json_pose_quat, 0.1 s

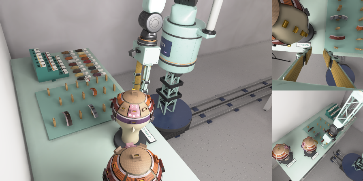R 567 372 179, 11 9 -99, -7 -99 -10, 52. Camera 1040 1067 788, -44 -68 -59, -87 49 8
{"arm": {"position": [0.567, 0.372, 0.179], "rotation": [0.048, -0.997, 0.040, -0.055], "gripper": 0.052}}

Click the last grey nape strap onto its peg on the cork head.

{"arm": {"position": [0.599, 0.340, 0.171], "rotation": [0.056, -0.998, 0.035, -0.007]}}
